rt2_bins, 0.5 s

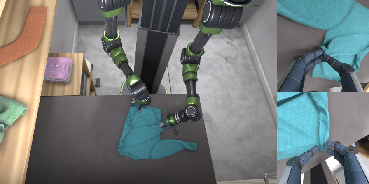R 304 -48 62, -2 -30 -95, -7 -95 31, 18, tips 0 -18 145, 12 17 146, -12 17 147. L 412 139 67, 9 -23 -97, 33 -91 25, 0, tips 0 6 144, 12 -7 146, -12 -7 146. Base. Camera 734 -39 1186, -42 -1 -91, -17 98 7

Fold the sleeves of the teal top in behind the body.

0 143 114 127 162 126 128 207 128 125 128 128 130 128 128 131 128 128 128 128 128 128 128 254 128 128 128 128 128 128 128 128 128 128 128 128
